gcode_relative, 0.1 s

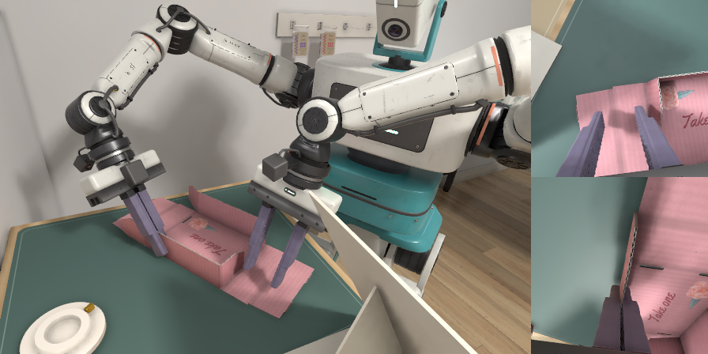R 505 -217 22, -4 53 -84, -100 -7 0, 1. L 446 -33 38, 27 -13 -96, 7 -99 15, 42. Base. Camera 779 184 433, -72 -49 -49, -59 80 6

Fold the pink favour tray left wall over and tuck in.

T1 G91 G1 X0.0 Y0.0 Z0.0 A0.0 B0.0 C0.0 S0.1
T2 G91 G1 X-5.8 Y9.5 Z-1.1 A1.6 B0.7 C-0.3 S56.2
